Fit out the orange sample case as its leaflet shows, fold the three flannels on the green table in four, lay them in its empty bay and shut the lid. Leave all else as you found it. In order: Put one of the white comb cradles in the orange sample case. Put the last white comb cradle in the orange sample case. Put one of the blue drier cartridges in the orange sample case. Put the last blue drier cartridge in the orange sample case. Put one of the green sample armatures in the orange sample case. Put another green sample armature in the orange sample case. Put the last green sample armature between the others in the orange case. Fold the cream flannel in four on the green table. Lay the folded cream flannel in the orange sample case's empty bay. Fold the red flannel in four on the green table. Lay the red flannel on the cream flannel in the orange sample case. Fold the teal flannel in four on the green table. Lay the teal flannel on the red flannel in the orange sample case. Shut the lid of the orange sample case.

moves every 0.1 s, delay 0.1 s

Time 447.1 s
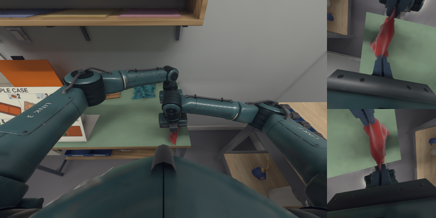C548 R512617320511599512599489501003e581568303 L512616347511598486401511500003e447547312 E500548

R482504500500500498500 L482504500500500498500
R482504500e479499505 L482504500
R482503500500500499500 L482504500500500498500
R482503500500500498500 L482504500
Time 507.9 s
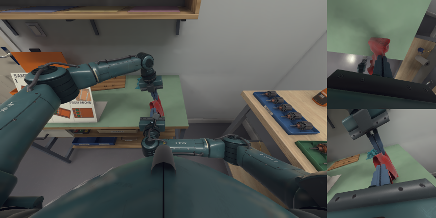C548 R489607346499517598600501501002e564595287 L490606363517598500598483500002e428544311 E500548

hold
hold
B503500500
B514500500
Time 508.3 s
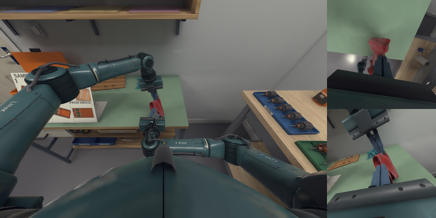C548 R489607346499517598600501501002e564595287 L490606363517598500598483500002e428544311 E500548

B530500500
B543500501
B547499501
B539499501
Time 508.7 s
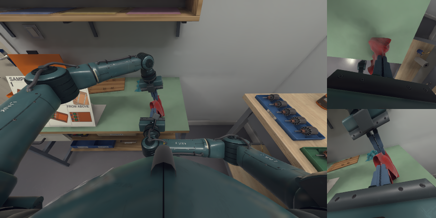C548 R489607346499517599600501501002e564595288 L490606363517598501598483500002e428544311 E500548

B524500500
hold
hold
hold
